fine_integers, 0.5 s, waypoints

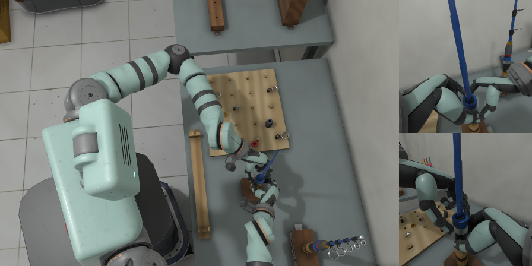R 488 -102 151, -8 70 -71, 99 12 0, 20, tips 13 23 105, 18 55 105, 4 55 106. L 485 -96 194, -9 -57 -82, -99 14 1, 21, tips 13 -16 104, 13 -63 106, 5 -37 61. Base. Camera 225 -274 1305, 12 32 -94, 93 -37 0
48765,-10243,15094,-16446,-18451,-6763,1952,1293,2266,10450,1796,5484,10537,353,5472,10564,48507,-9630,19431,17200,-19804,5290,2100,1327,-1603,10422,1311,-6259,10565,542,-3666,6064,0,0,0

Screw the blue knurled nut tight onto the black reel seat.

48745,-10221,15066,-16442,-18442,-6765,503,1287,3302,10208,1798,4886,10417,380,5177,10483,48722,-9733,19589,21958,-15766,6872,1400,1249,-2120,10423,1264,-5791,10531,543,-3676,6106,0,-57,6
